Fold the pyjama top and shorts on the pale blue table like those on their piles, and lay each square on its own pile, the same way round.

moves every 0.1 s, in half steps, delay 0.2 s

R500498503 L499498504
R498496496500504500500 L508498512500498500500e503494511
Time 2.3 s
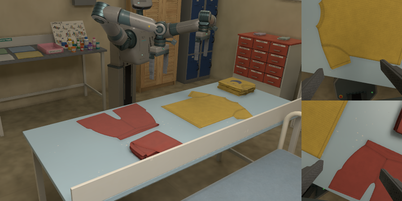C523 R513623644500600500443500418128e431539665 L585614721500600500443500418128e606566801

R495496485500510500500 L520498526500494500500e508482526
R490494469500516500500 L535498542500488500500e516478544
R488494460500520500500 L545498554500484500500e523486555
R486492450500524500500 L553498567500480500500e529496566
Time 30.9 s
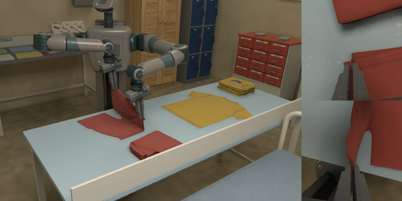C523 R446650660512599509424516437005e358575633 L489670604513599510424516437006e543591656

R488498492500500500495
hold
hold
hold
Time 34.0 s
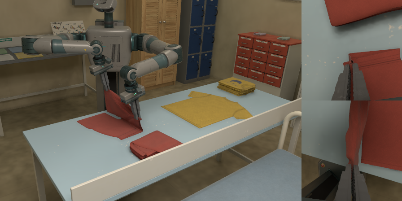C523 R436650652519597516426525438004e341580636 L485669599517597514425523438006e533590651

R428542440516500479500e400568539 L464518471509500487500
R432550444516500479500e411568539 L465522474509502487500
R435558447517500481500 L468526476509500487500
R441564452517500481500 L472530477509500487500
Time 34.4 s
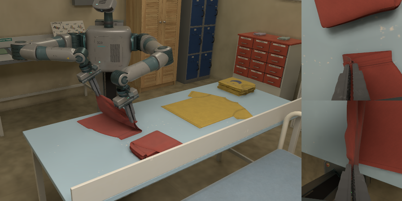C523 R425655642529592524429538441003e324589641 L479671594524595520427531439006e519592646

R448568456516500482500 L475530480509500487500
R456570463515502481500 L478532483508500488500
R463572469513502482500 L481532485508502488500
R469570475512502484500 L487532488507502490500
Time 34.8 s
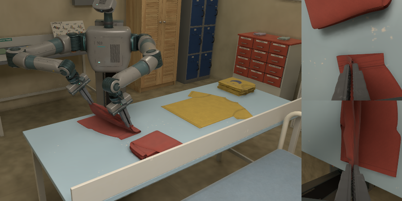C523 R415665635539586533434551445003e313601647 L474676591530592525430539441006e504597643

R476566481513500485500 L490530491507502490500
R481560485512500487500 L493528493507500493500
R487556491511500488500e503546508 L496524496507500493500
R491548492507500490500e505538507 L497522500504500493500
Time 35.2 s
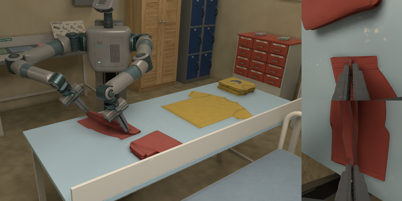C523 R410676631546580539439560449003e309611651 L471681588536589529432546443006e490602642

R494540497505500491500e507532504 L497518503503500494500
R496528499e506522503 L499510504501500496500
R499514501503500497500e506512500
hold
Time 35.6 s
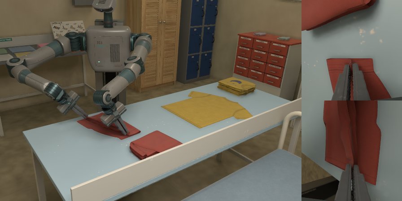C523 R409684629551575542442566452003e308617653 L470685587538587532434550444006e479607643

hold
L503498506
hold
R501498501
hold
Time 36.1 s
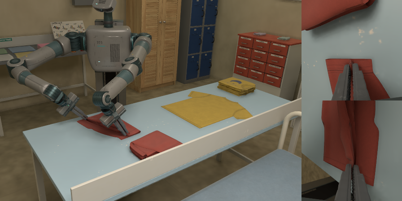C523 R408685629551574543443567452003e309618653 L470685587539586532434550444006e476609644

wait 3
R503496503
hold
hold
R503498503
hold
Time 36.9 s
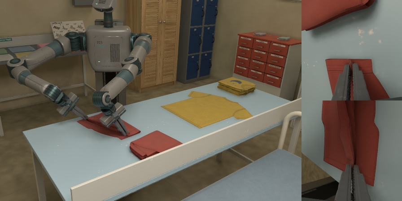C523 R409685629551574543443567452003e309618653 L470685587539586532434550444006e475609644

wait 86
R504494504500500500512 L505496510501500501510
R506492505500500500522 L506494511501502501520
R507488507 L511490512
R509488508 L511490512
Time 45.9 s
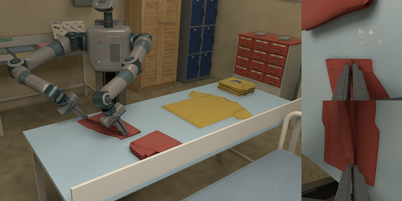C523 R409685629551574543443567452018e309618653 L470685587539586532434550444021e475609644

R507488507 L509488511
R504488504 L503490508500500503500
R496488499496500504500 L496488502497500506500
R488484492492500509503 L490486496493498510503
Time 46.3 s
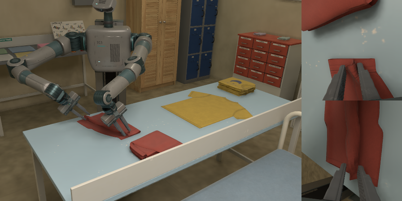C523 R410683630551574543443567452025e309618652 L471684588539586532433550445026e480607643

R481478485487500518500 L482478490488500513500
R476472481481500524500 L478470486484500518500
R476462479476500530500 L476462481481500521500
R475454477471500533503 L475454480480500525503
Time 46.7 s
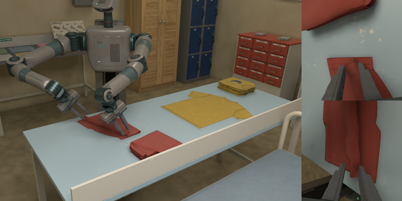C523 R408681628547579540440562450028e308615652 L469682587535589529431545443029e483605642

R473444479468500536500 L473444479479500527500
R475436480467500537504 L475434480477500528504
R481430483467500537500e527414476 L481430485476500530500
R485428489468500538504 L487428491476500530504
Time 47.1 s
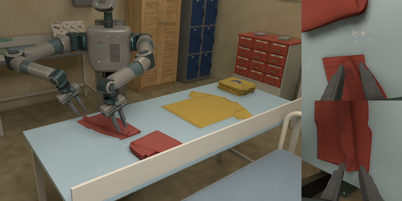C523 R404674625533591527431542442036e309605650 L465675583523595519426530440036e494598642

R493434493469500537500 L493436496477498528500
R497446497472500534500 L497444500480498525500
R499464499480500522500 L499462501
R500480500488500513500 L500478503493500510500
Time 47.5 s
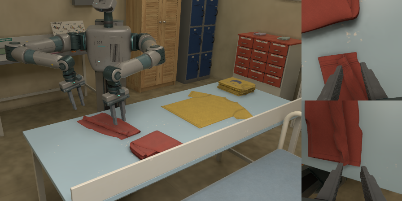C523 R401664623513598511424517437039e313592647 L463665581508599507423511437040e508591644

hold
hold
hold
hold
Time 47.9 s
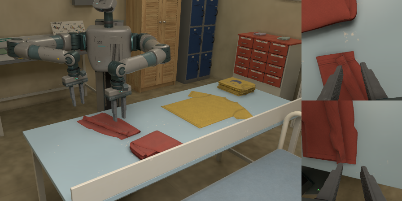C523 R401661622505600504423507436039e316587645 L463661581502600503423504436040e515589645

hold
hold
L503500503
L504500504
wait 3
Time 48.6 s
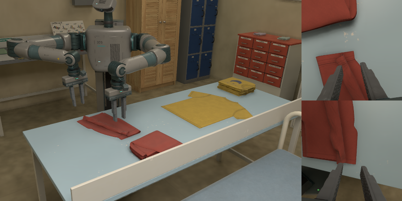C523 R401661622505600504423507436039e317587645 L463661581502600503423504436040e516589645

R500498503
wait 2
R518498513500484500505 L502498518499484499505
R532500521500468500510 L505500534499466499510
R547502529499452501500 L508500548499452499500e537494512
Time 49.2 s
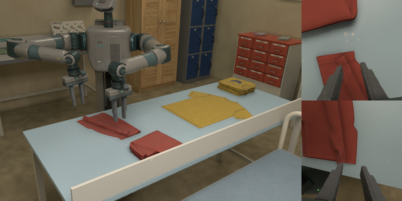C523 R401661622505600504423507436039e317587645 L463662581502600503423504436040e516589645

R551502530497446500504 L511502550499446501504e540494512
R550504529497444500500 L508504551499446501500
R547506529497446500504 L507508549499446501504
R544508526497446500500 L505508548500446500500
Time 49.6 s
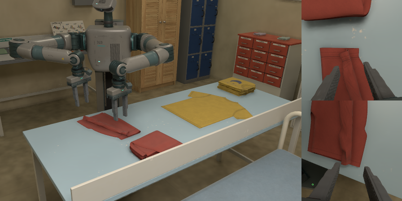C523 R407661626504600505438506422053e321587642 L464662587503600502437503422054e521588647

R542510525497446500504 L505510545500444500503
R539512522497444500500 L505510542500444500500
R539514522497444500503 L505512539500444500504
R535516521497444500500 L505514537500444500500
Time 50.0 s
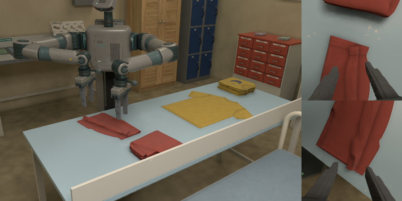C523 R414662629503600504463505407061e328588639 L465663594502600502463503407061e527587649

R534516520497446500503e542508487 L505514534499444499500
R531518517497446500500e535508488 L503516532499446499500e513502506
R529518515497446500500e531508490 L502516531499446499505
R526518516499444499500 L501516528499446501500
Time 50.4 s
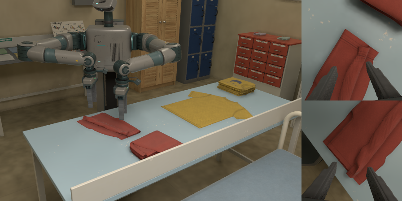C523 R419665632502600504492504400067e334589637 L466666599501600502492502400065e531588651

R525520514499444499504 L501518525499444501500
R522520512497444500500 L501518523499444501500
R520522510497446500500 L501520520500444500503
R516522509497446500500 L501522517499444499500
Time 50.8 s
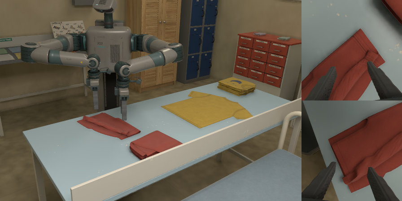C523 R424668634501600503522503402071e339591635 L466668603501600501521501402070e534589652

R515524508497446500500 L501524517499444499500
R512524508497446500500 L499524516499446499500
R510524507497446500503 L499524513500446500500
R506524505497444500500e511510497 L500524508499446501500
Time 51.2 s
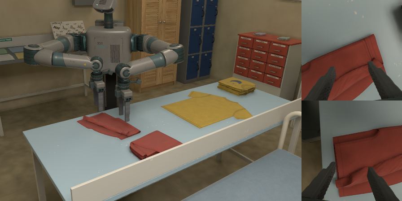C523 R427672635500600502549502413071e343593634 L466672606501600501550501413073e536590653

R504526504497448500500 L500524506499448501500
R501530501497462500500 L499528504497460500500
R500534500500478500500 L497532503
R499540499 L497540500
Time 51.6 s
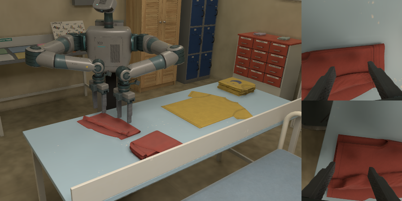C523 R428676636499600500573501431074e345595633 L467676607500600501573500431073e537592653

R497542497 L497542497
R496542496 L496542496
R494536495 L494536495
R488526489 L491526489
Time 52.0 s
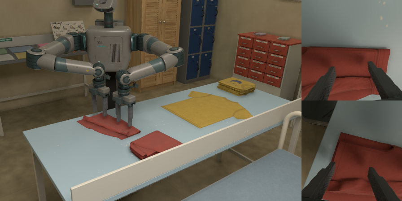C523 R428682636499600500579501439074e345598633 L466682607500600500579500439073e536595653

R485516484 L485516484
R482506478 L482506478
R480502477 L479502478500500500500
R479500476 L480498477
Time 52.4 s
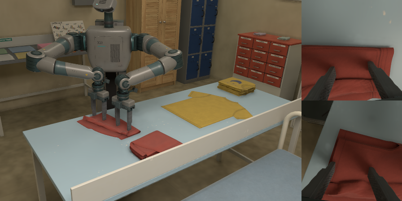C523 R427687634499600501579501439074e344602634 L465687606500600500579500439073e534599652

R479498476 L480498477
R480498477499500499497 L479498476
R482498475499500499509 L479498476
R482498475 L480498474
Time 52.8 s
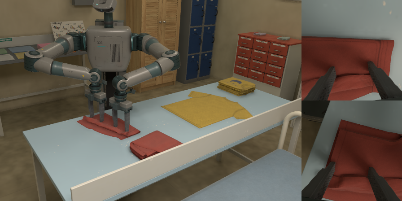C523 R423687630499600501579501439074e341602635 L462687602500600500579500439073e529599650

R480498474 L480498477
R479498476 L482498475
R479498476 L480498477
R480498477 L480498477
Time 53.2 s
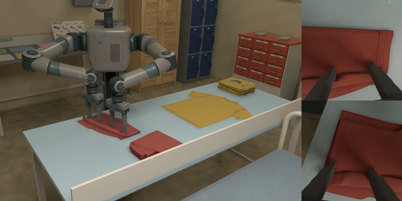C523 R421687626500600500579500439073e338602636 L459687598500600500579500439073e525600648

R479498476 L482498475
R480498474 L479498476
R480498474 L480498474
R482498475e493492502 L480498474
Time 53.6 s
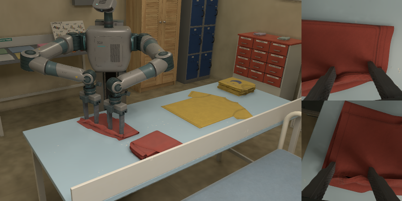C523 R417687622500600500579500439073e336601636 L456687594500600500579500439073e520601646

R479498476e496494502 L482498475
R479498476 L480498477
R480498474 L480498477
R480498474 L480498477
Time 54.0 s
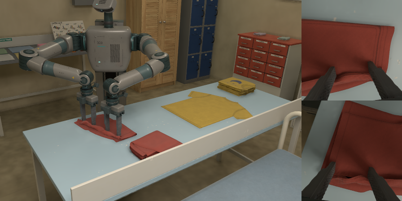C523 R414687618500600500579500439073e334601637 L453687590500600501579500439073e515601645

R480498474 L482498475
R482498475 L479498476
R482498475 L482498475
R482498475 L480498477
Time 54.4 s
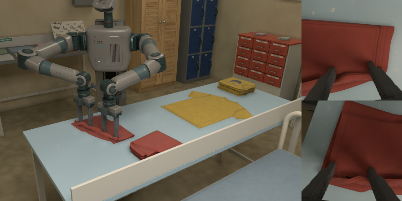C523 R411687614500600500579500439073e332600638 L449687586500600500579500439073e509602644

R480498477 L483498477
R485498484 L486498485
hold
R497498497
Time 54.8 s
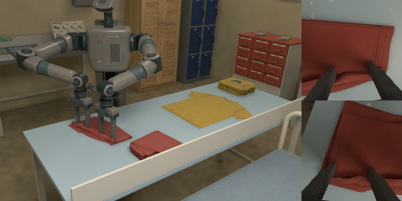C523 R408687610500600500579500439073e330600638 L446687582500600500579500439073e503603643

L500498500
hold
hold
hold
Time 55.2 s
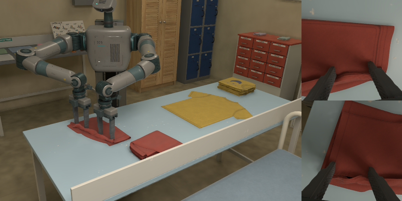C523 R407687608500600500579500439073e329600639 L445687580500600500579500439073e501603643

hold
L502500504
L502502504
L503504503
L501504501
L501504501
L500504503
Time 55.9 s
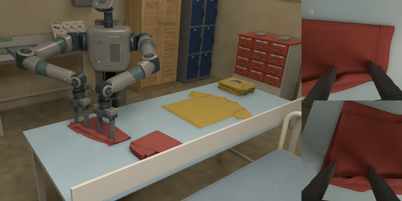C523 R406687608500600500579500439073e329600639 L445688580500600500579500439073e501603643

hold
hold
R499498499
R497498494
R494498492
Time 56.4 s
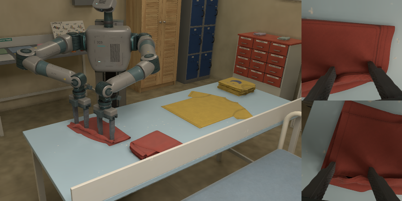C523 R407687608500600500579500439073e329600639 L445688580501600500579499439073e501603643

R494498489
R491498486
R489498485
R488498484
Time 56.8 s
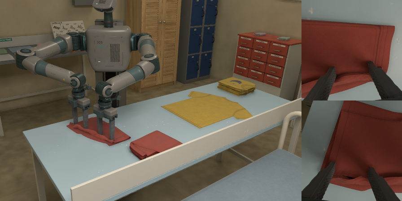C523 R406687607500600500579500439073e329600639 L445688580501600500579499439073e501603643

R488498484
R488498484
R488498484
R488498484
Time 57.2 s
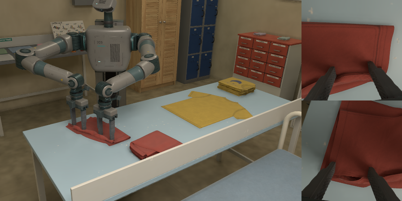C523 R404687604500600500579500439073e328600639 L445688580501600500579499439073e501603643

R488498484
R488498484
R489498485
R491498489
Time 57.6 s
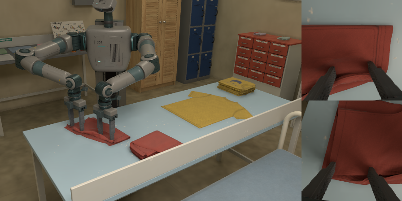C523 R402687601500600500579500439073e328600639 L445688580501600500579499439073e501603643

R492498490
hold
hold
hold
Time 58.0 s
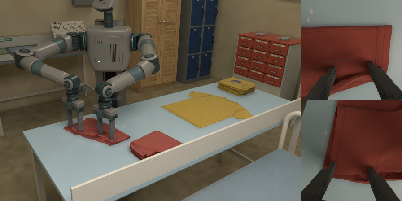C523 R400687599500600500579500439073e327601639 L445688580501600500579499439073e501603643

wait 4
R500496500500500503500
R499492499
R496490496
R494490495
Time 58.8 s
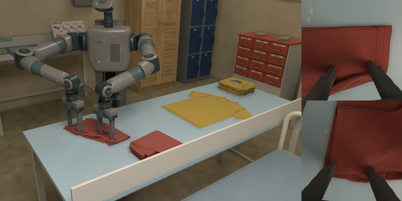C523 R400687599500600500579500439073e327601639 L445688580501600500579499439073e501603643

R491490492
R491490489
R491492489
R491494486
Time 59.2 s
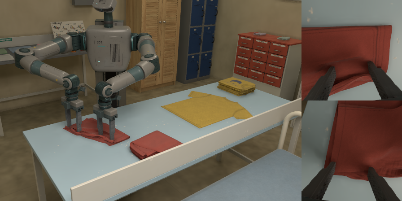C523 R398686598499600500579501439073e327600639 L445688580501600500579499439073e501603643

R491498486
R491500486
R492502490
R492504490
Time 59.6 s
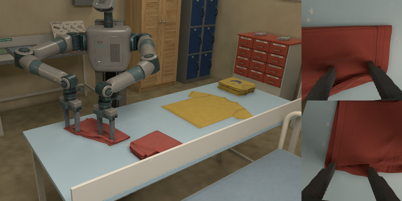C523 R397685596499600500579501439073e327599640 L445688580501600500579499439073e501603643

R494504492
R495506493
R497506494
R499506499
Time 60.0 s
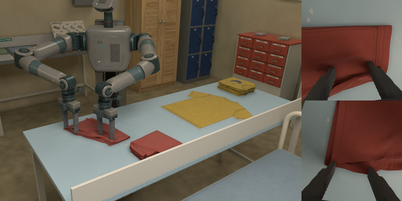C523 R396686594499600500579501439073e327600640 L445688580501600500579499439073e501603643

hold
hold
hold
hold
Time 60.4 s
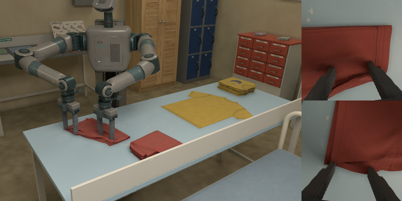C523 R395687593499600500579501439073e327601640 L445688580501600500579499439073e501603643

R501500501
R501502501
R501504501
R501506501
R501506501
R501506501
hold
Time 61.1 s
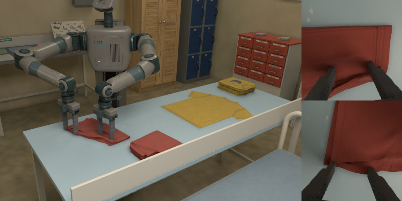C523 R395688593499600500579501439073e327601640 L445688580501600500579499439073e501603643

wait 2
L501498501
R500502503499498499500 L501496501501500501500
L500494500
L499492499
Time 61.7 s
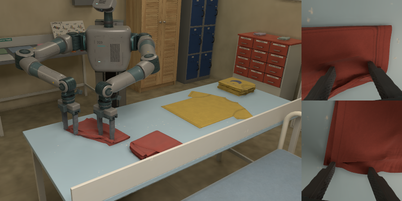C523 R395688593499600501579501438074e327601639 L445688580501600500579499439073e501603643

L497488497
L495486493
L494486492
R500504500 L491488489
